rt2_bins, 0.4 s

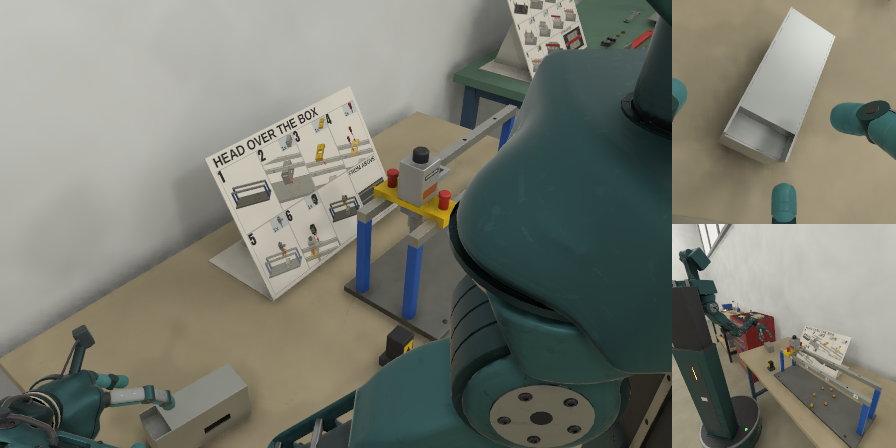R 472 -237 111, -55 -44 -71, -63 78 0, 91, tips 0 -76 152, 37 21 153, -37 21 153. Base. Camera 218 271 807, -2 -81 -59, -100 3 0

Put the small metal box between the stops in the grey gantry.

0 109 122 96 128 128 128 99 128 128 128 128 128 128 128 128 128 128 128 128
